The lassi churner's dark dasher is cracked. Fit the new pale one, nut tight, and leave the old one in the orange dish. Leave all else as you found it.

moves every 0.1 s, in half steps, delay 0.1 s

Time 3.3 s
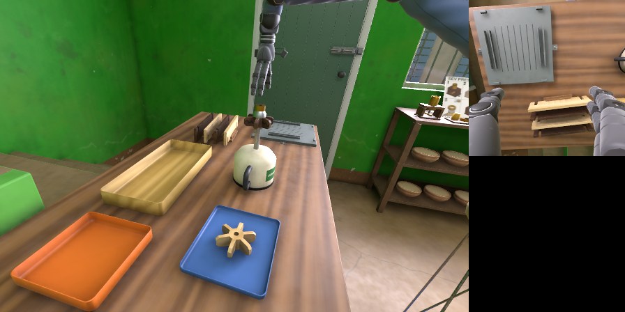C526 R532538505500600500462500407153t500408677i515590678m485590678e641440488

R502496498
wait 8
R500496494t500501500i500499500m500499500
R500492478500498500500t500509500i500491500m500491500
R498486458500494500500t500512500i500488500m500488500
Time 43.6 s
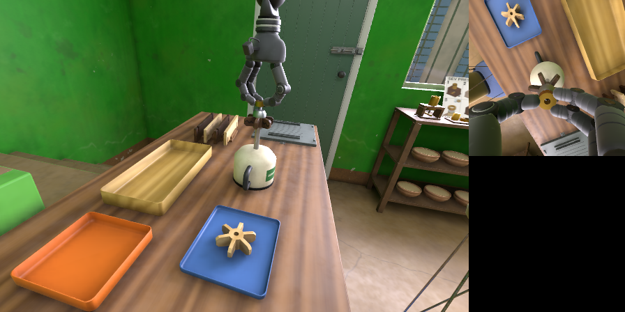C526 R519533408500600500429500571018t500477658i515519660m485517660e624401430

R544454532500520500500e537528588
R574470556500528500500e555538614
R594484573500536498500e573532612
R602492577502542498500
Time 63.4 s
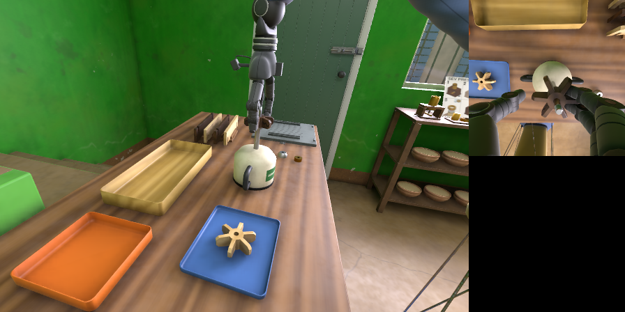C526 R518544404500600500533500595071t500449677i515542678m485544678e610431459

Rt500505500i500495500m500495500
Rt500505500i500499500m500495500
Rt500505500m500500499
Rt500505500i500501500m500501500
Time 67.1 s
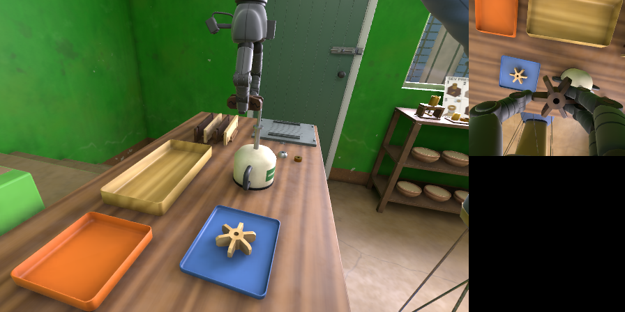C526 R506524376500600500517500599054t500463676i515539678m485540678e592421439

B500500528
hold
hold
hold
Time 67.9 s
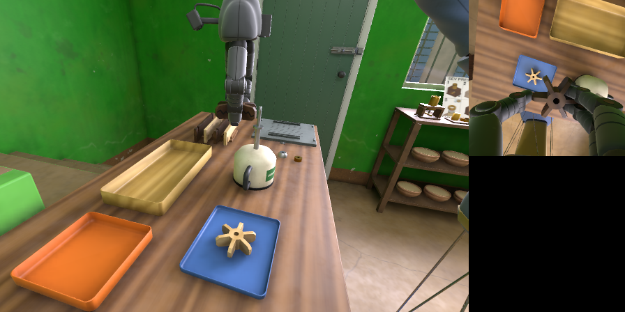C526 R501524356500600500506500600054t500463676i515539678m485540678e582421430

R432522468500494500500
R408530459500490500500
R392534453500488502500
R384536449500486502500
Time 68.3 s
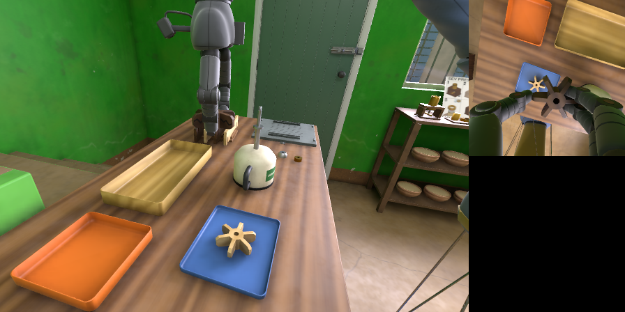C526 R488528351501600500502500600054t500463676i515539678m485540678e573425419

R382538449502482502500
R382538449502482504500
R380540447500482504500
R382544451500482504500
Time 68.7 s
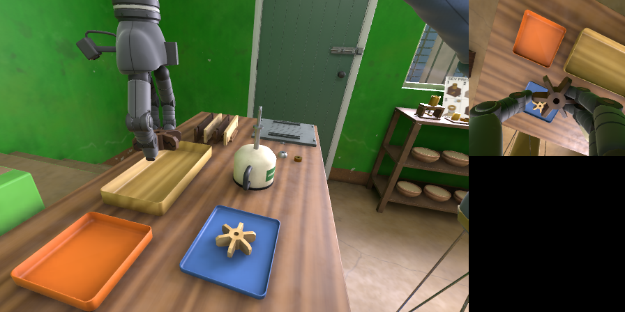C526 R463536340502600500490500600054t500463676i515539678m485540678e559434395

R390560453500482504500
R404576459500482504500
R430592470500486504500
R458598480500490504500
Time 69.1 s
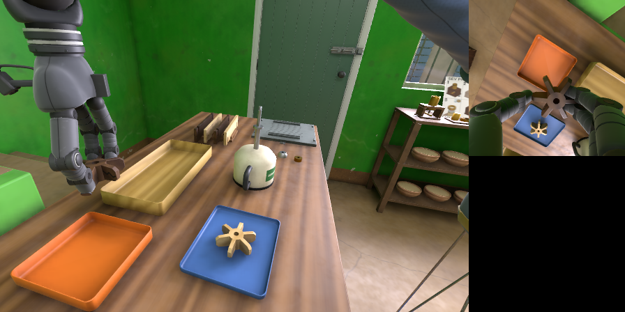C526 R440549331502600499477501597054t500463676i515539678m485540678e548453368

R482582490500492504500
R496554496
R500524500
R502506500
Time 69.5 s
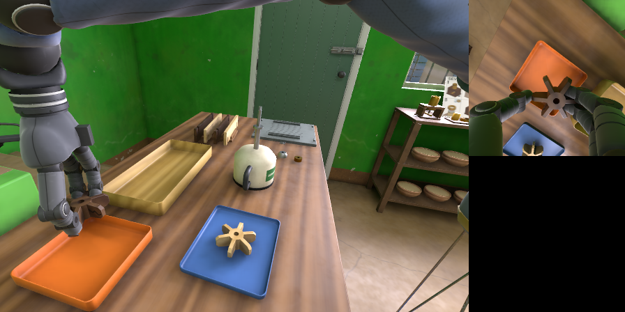C526 R434566328501600500471501596054t500463676i515539678m485540678e543465363

hold
hold
hold
R502516496
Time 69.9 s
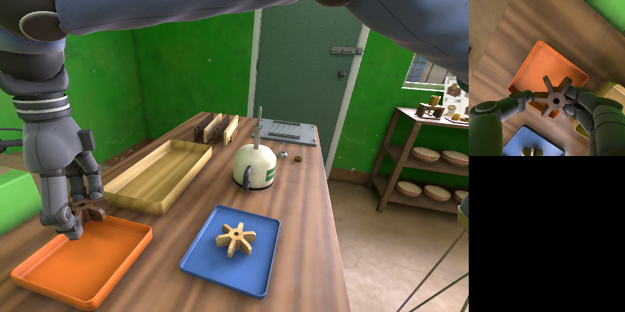C526 R433567328500600499471500596054t500463676i515539678m485540678e543465364

R498538492
R498566490
R498578490
R500572494
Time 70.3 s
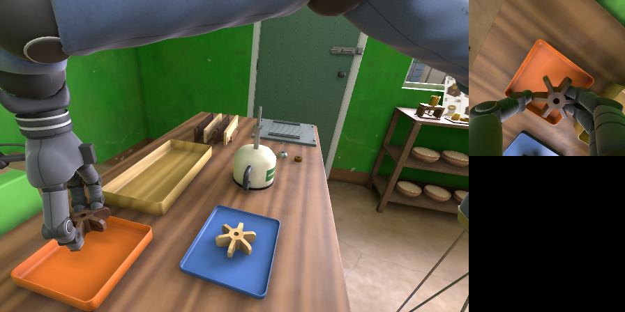C526 R433575327500600499471501596054t500463676i515539678m485540678e541470363

R502554496
R502536498
R504524500t500509498i500493499m500493499
R502510500t500503500i500497500m500498500
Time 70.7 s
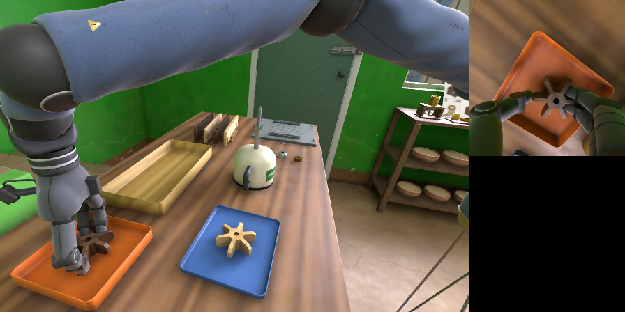C526 R432588326500600500471501596054t500463676i515539678m485540678e539477364

Rt500499500i500501500m500501500
Rt500498500i500502500m500502500
Rt500497500i500504500m500504500
R504500498t500496500i500505500m500505500
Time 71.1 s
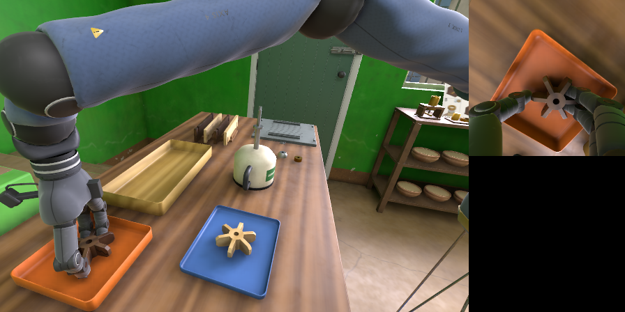C526 R432589326500600500471500596058t500460677i515540678m485541678e539478365

Rt500490500i500510500m500510500
Rt500492500i500511500m500511500
Ri500510500m500510500
R504498498i500508501m500507501
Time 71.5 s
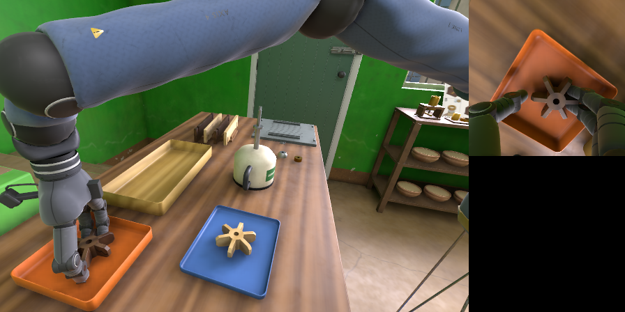C526 R432589326500600500471500596074t500452677i515548678m485549678e539478365

R504484498
R504466498
R502442498i500497500m500496500
R506424500500502500500i500494500m500494500
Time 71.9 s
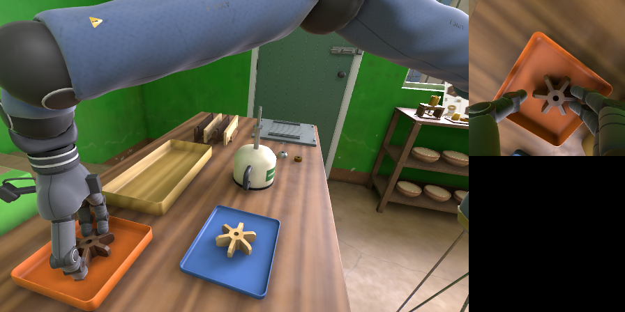C526 R432585326500600500471500596081t500451677i515554678m485555678e539476365

R530412502502510500500m500494500
R556408506502516500500m500496500
R588430511500522498500
R610462515500526498500e523446612
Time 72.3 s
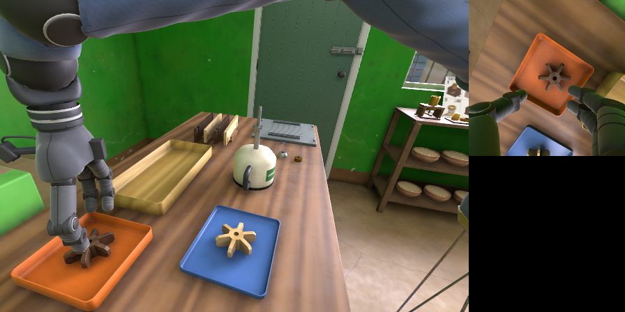C526 R440567327499600500479499598075t500451677i515548678m485549678e544462370

R624486515500530498500e523464624
R628494515500532498500e525474618
R630496513500532496500e525482606
R632498513500532496500e525490600
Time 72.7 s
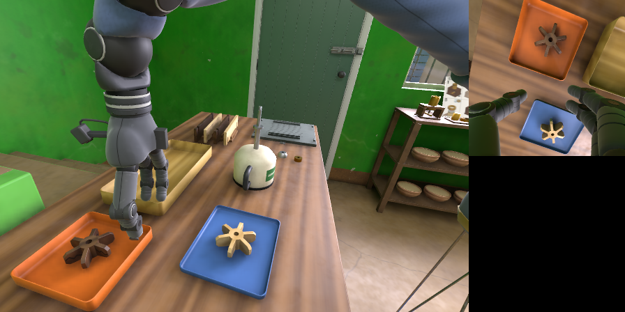C526 R465565331498600500501500600074t500451677i515548678m485548678e550451395

R630500513500530496500e527494592
R630502515500530496500e526498584
R616516513500526496500e518508572
R598534509500520496500e508520556
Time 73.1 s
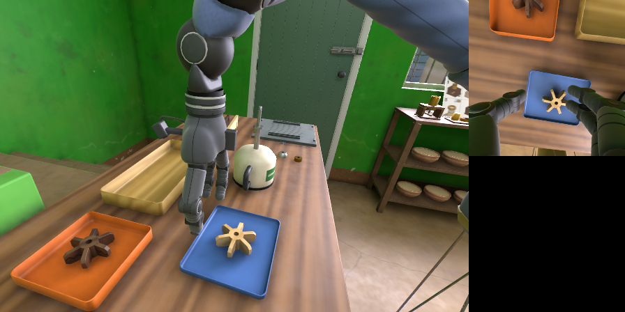C526 R492565334498600500522500597074t500451677i515548678m485548678e556447416

R564544504500512496500
R532542502500508496500
R512528498
hold
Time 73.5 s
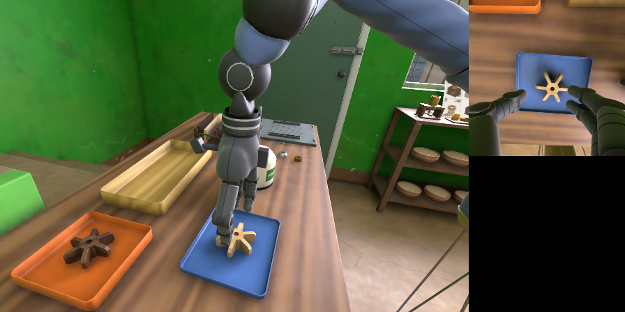C526 R503574336500600500531500595074t500451677i515548678m485548678e557451424

hold
hold
R502514498
R500532496500502500500
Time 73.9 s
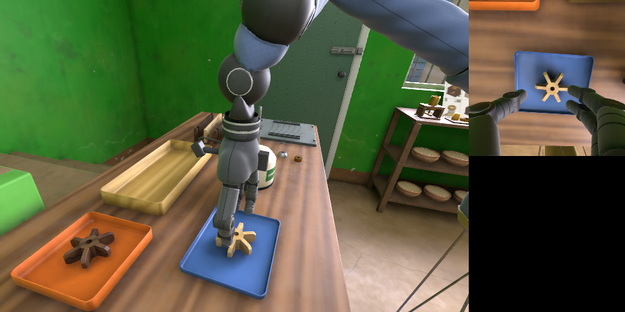C526 R503574336500600500531500595074t500451677i515548678m485548678e556452424

R500544494
R500542494
R502536496
R502530498
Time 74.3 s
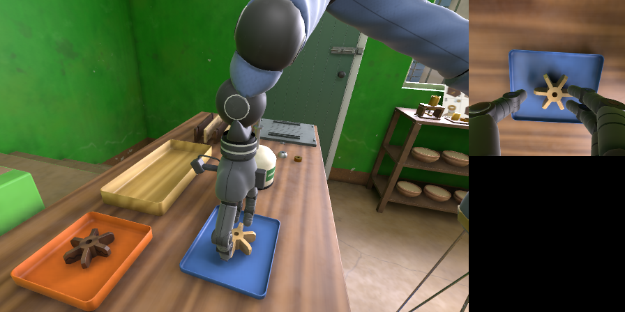C526 R503584335501600500532500595074t500451677i515548678m485548678e553458424

R502524498
R504522498t500504500i500496500m500496500
R502514498t500505500i500495500m500495500
Ri500495500m500495500
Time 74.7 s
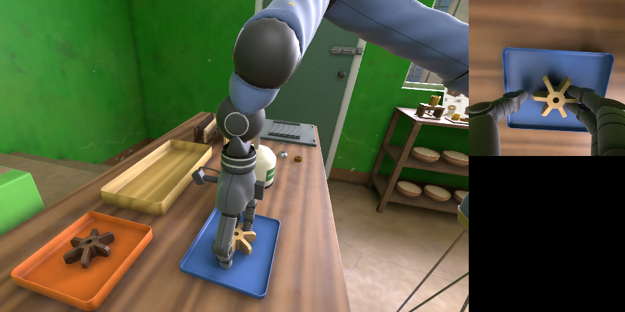C526 R503589335500600500532500595072t500453677i515547678m485546678e552461424

Rt500505500i500495500m500495500
Rt500505500i500495500m500495500
Rt500505500i500495500m500495500
Rt500505500i500494500m500495500
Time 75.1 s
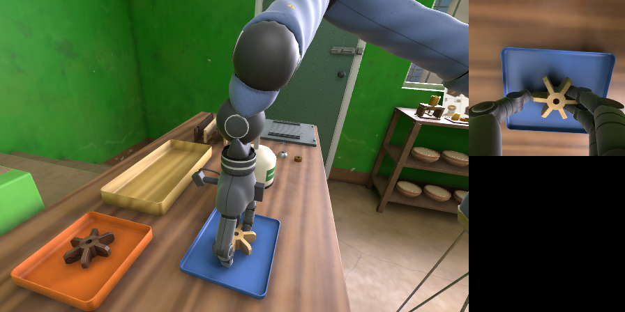C526 R503589335500600500532500595060t500459677i515541679m485541678e551462424

Rt500505500i500494500m500494500
Rt500502499i500498499m500498499
Rt500506499i500496499m500495499
Rt500511497i500492498m500492498
Rt500513497i500491498m500491498
Rt500513497i500490498m500490498
hold
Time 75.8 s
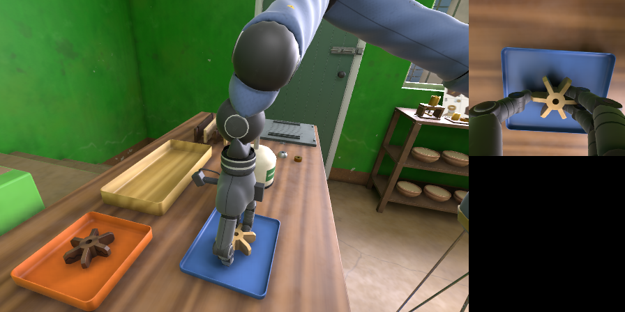C526 R503589335500600500532500595054t500462676i515538678m485538678e551462424

hold
R502478498
R502456498e512474500
R500426500500498500500e520456502
R502406504500496500500e526448504
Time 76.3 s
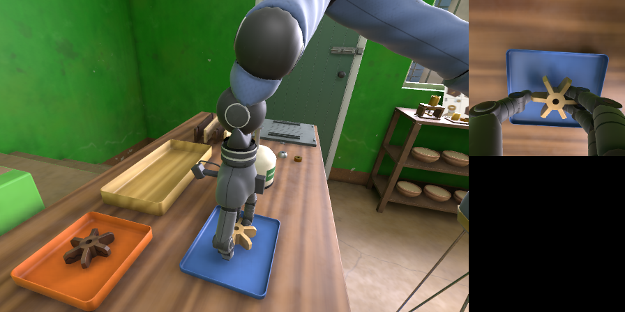C526 R503584335500600500531500595054t500462676i515538678m485538678e553459424

R500388512500492500500e536440510
R498380520500486500500e542436510
R496376530502482500500e546434514
R496378538502482500500e550434514
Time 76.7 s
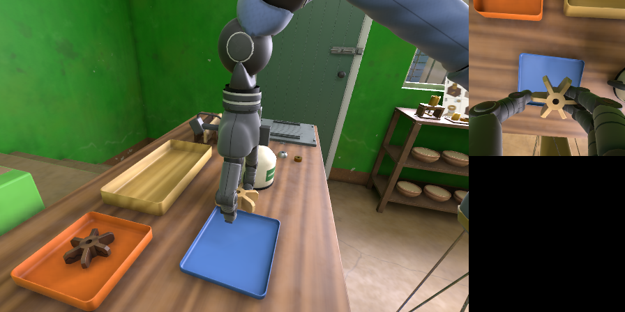C526 R503561339500600499524501597054t500462676i515538678m485538678e561446426

R498382546502482498500e552438516
R496386550500482498500e554438514
R496394546500484500500e562424498
R498408540502488500500e558428488
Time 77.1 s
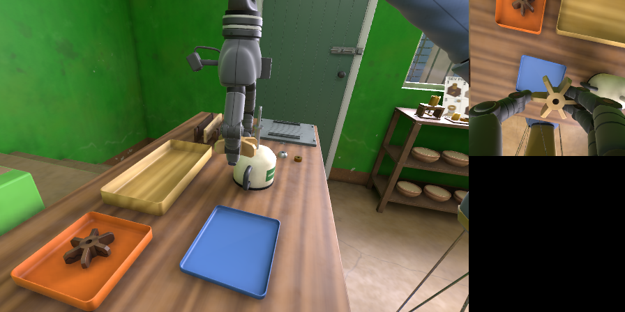C526 R502537349500600499511501599054t500462676i515538678m485538678e572432430

R500430528502492500500
R498452520
R498478510502498498500
hold
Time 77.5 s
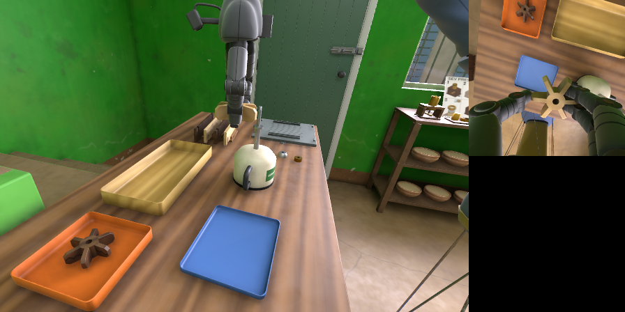C526 R501524354500600499506501600054t500462676i515538678m485538678e582421430

hold
hold
R504496498
hold
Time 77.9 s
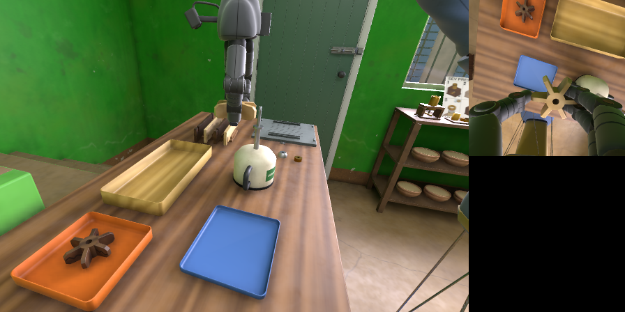C526 R501524355500600500506500600054t500462676i515538678m485538678e582421429

B500500496
B500500483
B500500464
B500500448
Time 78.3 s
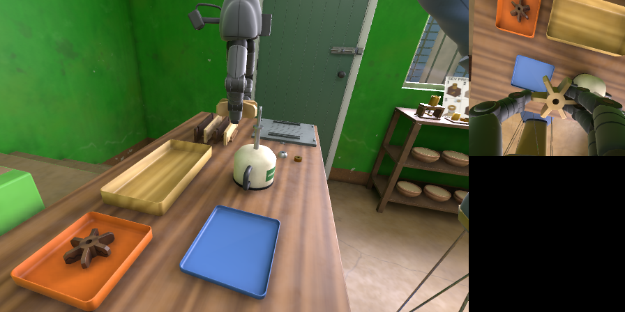C526 R502524361501600500509499600054t500462676i515538678m485538678e584421431

B500500439
B500500437
B500500443
B500500456
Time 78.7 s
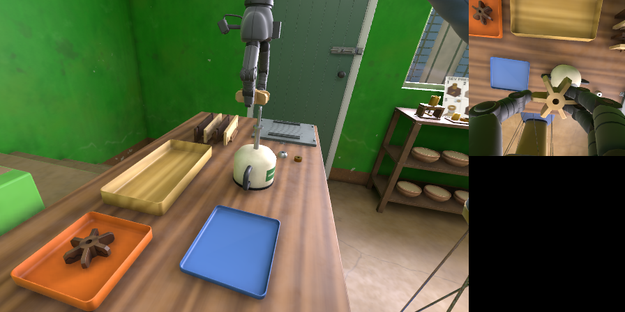C526 R512524392500600500526500596054t500462676i515538678m485538678e604421446

B500500474
hold
hold
hold
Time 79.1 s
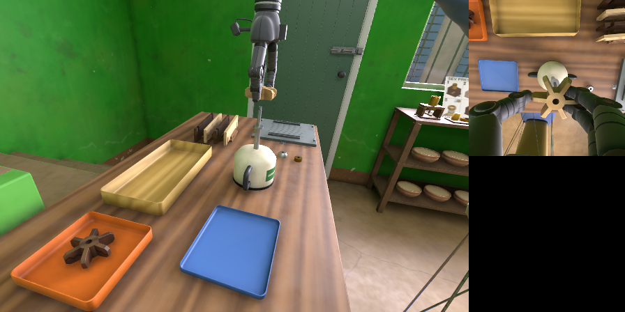C526 R517524402500600500532500595054t500462676i515538678m485538678e615421452

hold
R506502504
R506510508
R506516506
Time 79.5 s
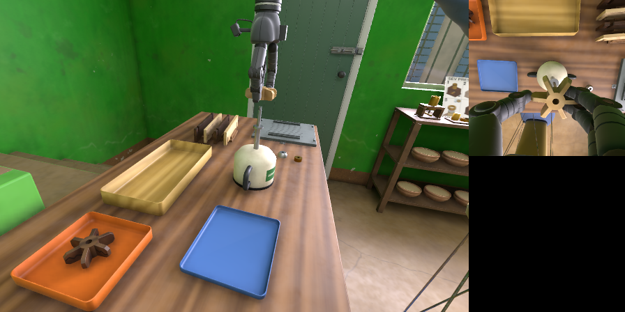C526 R518524403500600500532500595054t500462676i515538678m485538678e615421452

R504516502
hold
R502500498500502500500
hold
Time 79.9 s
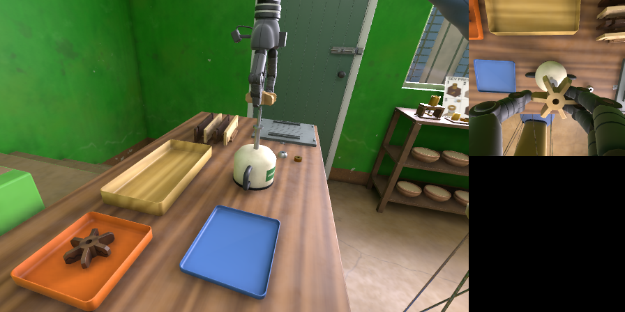C526 R518527404500600500532500595054t500462676i515538678m485538678e615422454

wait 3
R502498498
hold
R502498498
hold
hold
R502500498
R502502500
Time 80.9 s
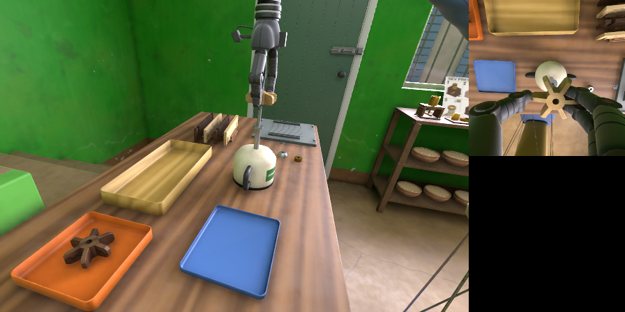C526 R518527404500600500533500594054t500462676i515538678m485538678e615423455

R502504500
R502504498
R502504498
R500502498
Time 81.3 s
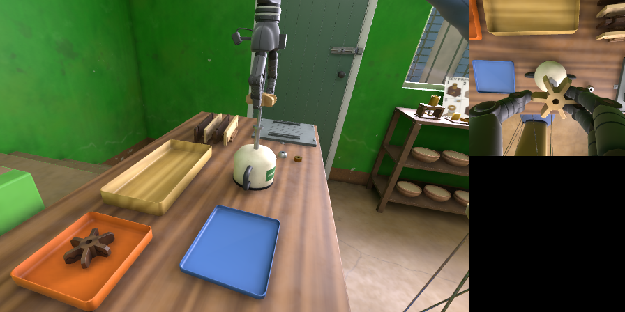C526 R518529404500600500533500594054t500462676i515538678m485538678e615423455

R500502496
R502504496
R502504496
R502504498
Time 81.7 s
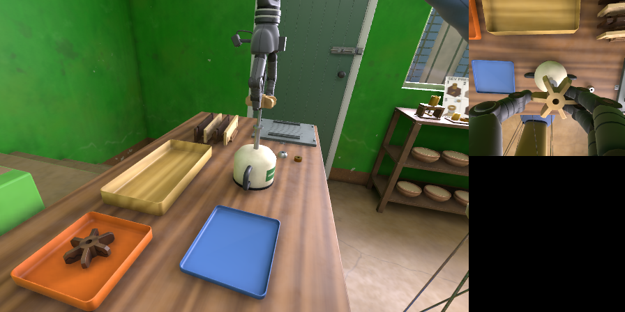C526 R518530404501600500533500594054t500462676i515538678m485538678e614424456

R500504498
R500504498
hold
hold
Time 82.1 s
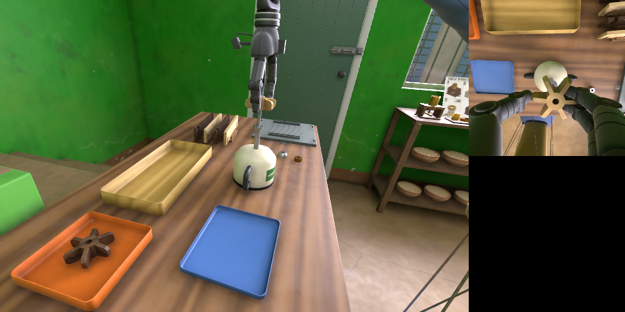C526 R518531404501600500533500594054t500462676i515538678m485538678e614425456

hold
R502508496
R502520496
R502528498
R502526498
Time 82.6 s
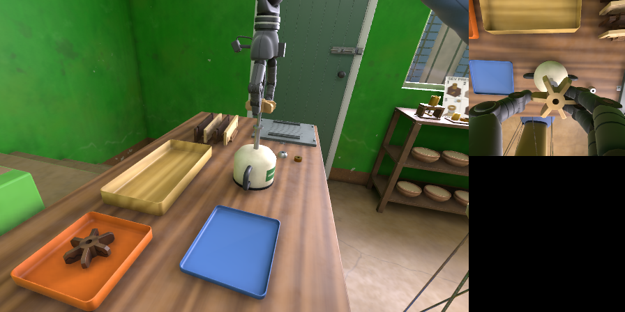C526 R518534404500600500533500594054t500462676i515538678m485538678e613426457

R502526496
R502526496
R502524498
R502522498
